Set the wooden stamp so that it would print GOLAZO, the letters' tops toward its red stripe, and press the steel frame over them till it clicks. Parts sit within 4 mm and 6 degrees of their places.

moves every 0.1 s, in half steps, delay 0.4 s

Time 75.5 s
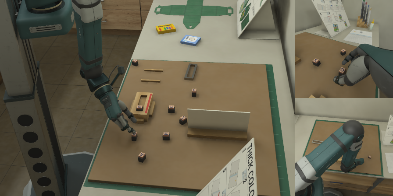C536 R471721518561579496494500400026t515517625i515574625m506543574e442593542

Rt500502500i500499500m500500501
hold
R499502493
R500506485500502500500
R499516482
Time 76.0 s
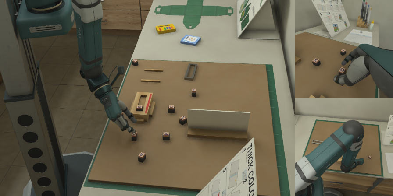C536 R471721518561579496494500400022t515520624i516572626m507543574e442593542

R497526486502502501500t500505500i500495500
R498528490
R500522496t500505500i500495500
R498512499t500505500i500494500
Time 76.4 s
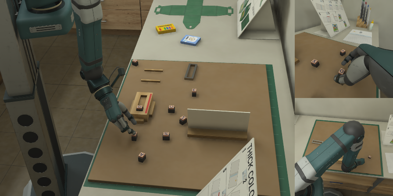C536 R471721516561579495493500400021t515521624i516572626m506543574e442594542

Rt500504500i500495500
Rt500504500i500494500
R500500500t500501499i500498499
Rt500501499i500497499m500500499
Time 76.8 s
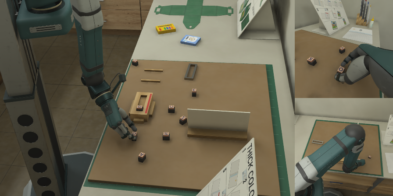C536 R471727514561579496492500400014t515526624i516567626m506543574e442599540

R502500501500496506500m500500498
R503498499501490513500t500502500
R503498497500484520500m500500498
R503498497499480523500
R505498498499476528500
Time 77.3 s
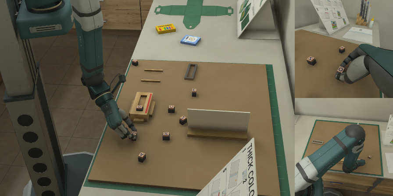C536 R471727514561579495492500400010t516528624i516564626m506543574e442599540

R505498498498472530500
R507500499496470529500
R506500500495468528500
R506500500495468528500
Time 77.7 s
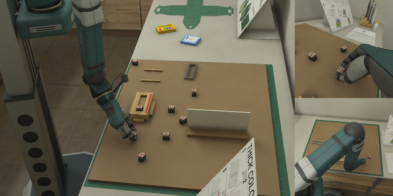C536 R471727514550586500502499400011t516527625i515563625m506544572e442595541

R504500500493466527500
R506500500492466525500
R506500502490466524500
R506500502489466521500
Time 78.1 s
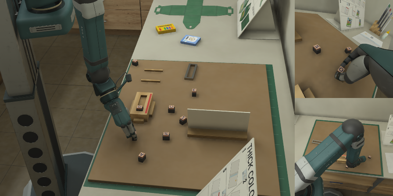C536 R471727514531595506522499403011t516527625i515563625m506544572e442590543

R506502502487466521500
R506502502485466520500t498502499
R505502504485464520500
R505502504483464519500
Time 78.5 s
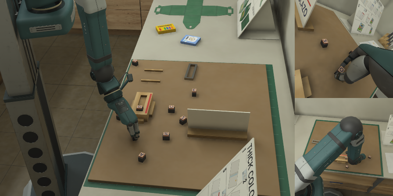C536 R472727514511599506545500411011t516527625i515563626m506544572e442588545

R503502503482466516500
R502502505482466516500
R502502505480466516500
R502502505479466515500
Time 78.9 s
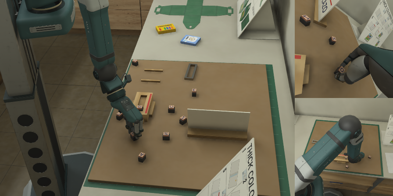C536 R472727514498600498564500423011t516527624i515563626m506544572e443587546

R501502507477468514500
R501504507476468511500
R500504506474470511500
R500504506476474510500
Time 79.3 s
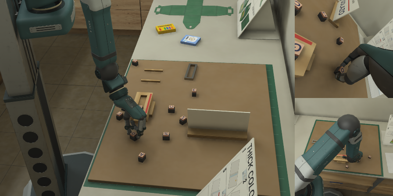C536 R472727514487597481583500444011t515527624i515563626m506544572e445588547

R500504504479478509500
R500504504482482506500
R498502504483486504500
R499492502490492502500
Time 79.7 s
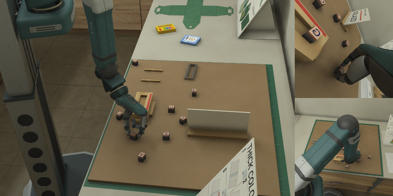C536 R472727515485592464592500461011t514527624i515563626m506544572e447590548

R500480500
R501472498
R500474500500500500500
R500484500
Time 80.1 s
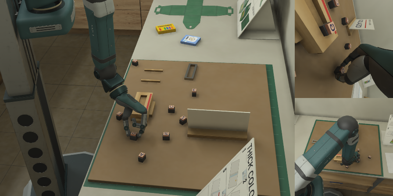C536 R472728515487585449597500476011t514527624i515563626m506544572e448593548

Rt501503500
hold
hold
R500492504497500497500t501505499i500497499m500500499
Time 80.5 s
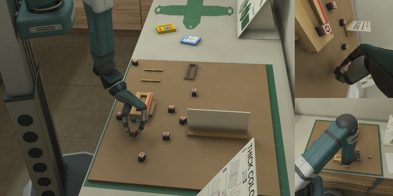C536 R472724515488584446598500478011t514527624i515563626m506544572e447589549

R501482513494498493500t501506499i500496499m500500497
R505474535490496487500t501507499i500495499
R509472556491494481500i501495499m500500497
R514472580498492484500i501494499
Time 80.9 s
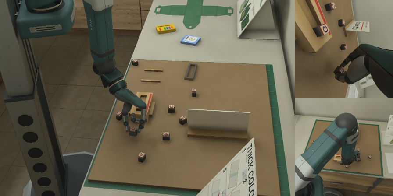C536 R472722515488583446598500478011t515527625i515563626m506544572e447588549

R517472594508490491500t501507498i501493498m500500498
R521474600523488507500t501508498i501492498m500500497
R522480596533488520500t501509497i501491497
R519490578535490530500t501510497i501490497m500500497
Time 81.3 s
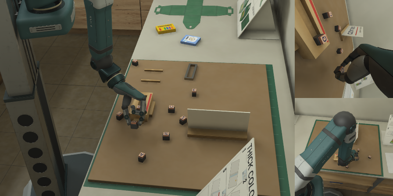C536 R473717521496581442598491481010t515528625i515564626m506544569e449587552

R514500558531494530500t502511497i502489497m500501498
R511508535522496525500m500501498
R509510521513498514500
R504508510506498507500t501509498i501491497
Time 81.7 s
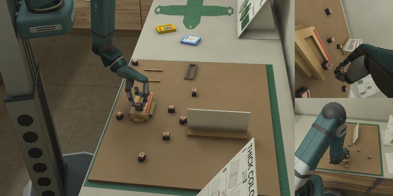C536 R477713541498588453599495487010t515529624i515563626m507544566e453578563

Rt501508498i501492498
R502500501502500501500t500505499i500496499
Rm500500502
Ri500495499
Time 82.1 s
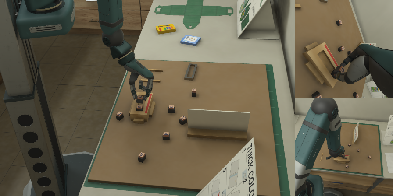C536 R478714549485593466599513491010t516529624i516563626m507545564e453572569

Rt501505499m500499503
R500506500500498500500
R498512499499496502500
R498516499
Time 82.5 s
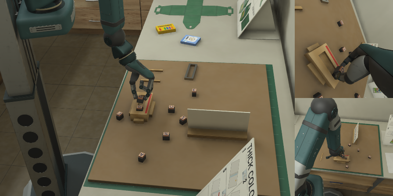C536 R479714550483593468599515492011t515528624i515563626m507545563e454572569

R500516500
R500514500
R500512500
hold
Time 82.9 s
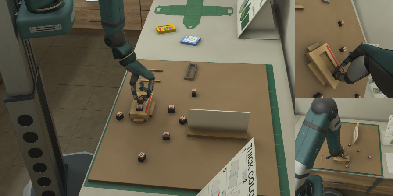C536 R479715550483593468599515492010t516528624i515564626m507544566e454573569

R503504499
R504502500
R504502500498500499500
R503502499496500494500
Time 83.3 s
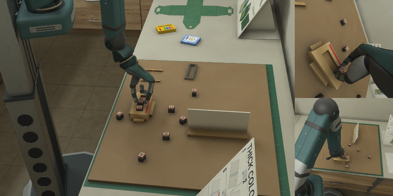C536 R479718550483593467598516493010t516528624i515564626m507544566e456576568

R498504499495500491500
R496504498493500491500
R494504498493500491500
R494504498493500491500
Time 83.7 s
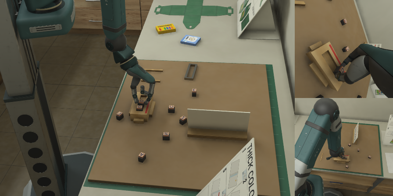C536 R479719550483593467599515493010t516528624i515563626m507544566e456576568

R494506498492500492500
hold
R498502499
hold
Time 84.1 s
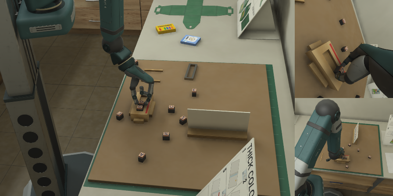C536 R479720549489592463599509493011t516528624i515563626m507544566e457579567

hold
hold
R500500500500500500500t500503499i501497499
Rt500499500i500499500
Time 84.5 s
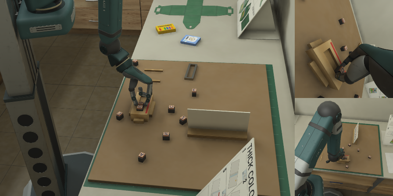C536 R479720549492591460600505493011t516528624i515563626m507544566e458581566

Rt500498500i500502500
Rt500496500i499504500
Rt500494500i500509500m500500502
Rt500496500i500507500m500499503
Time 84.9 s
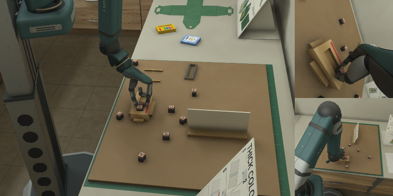C536 R479720549492591460600505493011t516528624i515564626m507544566e458581566

Rt500499500i500503499m500498504
Rm500500505
Rm500501504
Rm500501503
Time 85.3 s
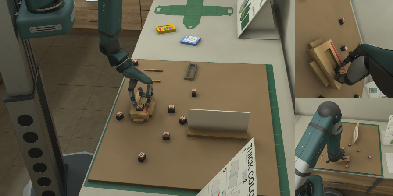C536 R478720549492591460600505493019t515523624i515570626m507544567e458581566

hold
hold
R498492499501502498500t500502500i500499500
R494482500500504496500t500506499i501495499m500500499
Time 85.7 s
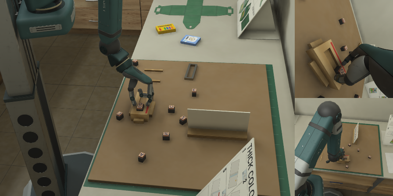C536 R478720549492591460600505493019t515523624i515571625m507543572e458581566

R480472496499512487500t500501500i500500501m499500501
R465470492500524478500t500504500i500497500m499500500
R446476484508536475500t500500501i500499501m500500501
R433488478516546477500t500502500i500497500
R428500476524550484500t500499500i499500500
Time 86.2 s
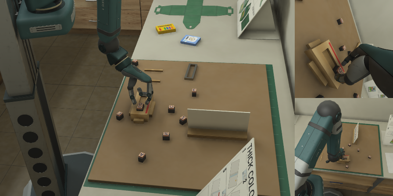C536 R478719549493591460600504491017t515525624i515570625m507543573e457580566

R432510476528550490500i500499500
R444520479529542499500
R457530484526532505500
R474530489517518505500
